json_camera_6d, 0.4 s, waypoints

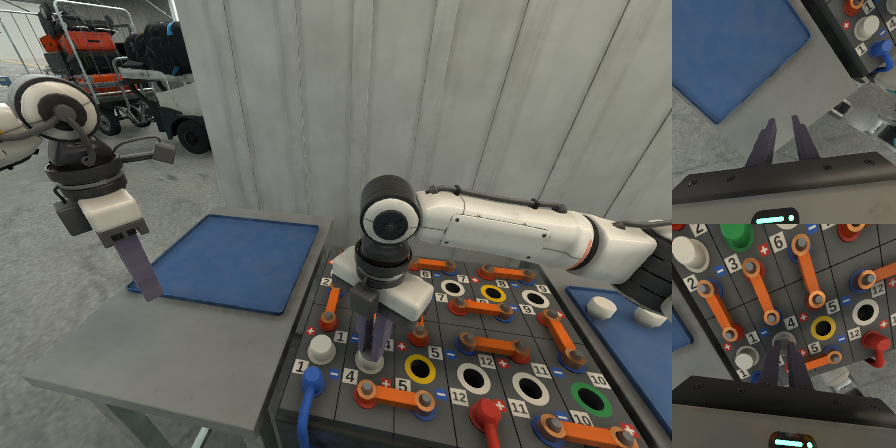R 57 200 441, 0 84 55, 76 36 -54, 14. L -296 95 426, 0 84 54, 73 37 -57, 30. Base. Camera 463, 0 -84 -54
{"right": {"position": [0.057, 0.200, 0.441], "rotation": [0.652, -0.413, 0.636, 0.758, 0.358, -0.545], "gripper": 0.014}, "left": {"position": [-0.296, 0.095, 0.426], "rotation": [0.680, -0.397, 0.617, 0.734, 0.370, -0.570], "gripper": 0.030}, "base": [0.000, 0.000, 0.000]}

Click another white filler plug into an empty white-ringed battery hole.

{"right": {"position": [0.058, 0.219, 0.454], "rotation": [0.652, -0.412, 0.637, 0.758, 0.355, -0.546], "gripper": 0.014}, "left": {"position": [-0.296, 0.095, 0.427], "rotation": [0.680, -0.398, 0.617, 0.734, 0.370, -0.570], "gripper": 0.030}, "base": [0.000, 0.000, 0.000]}
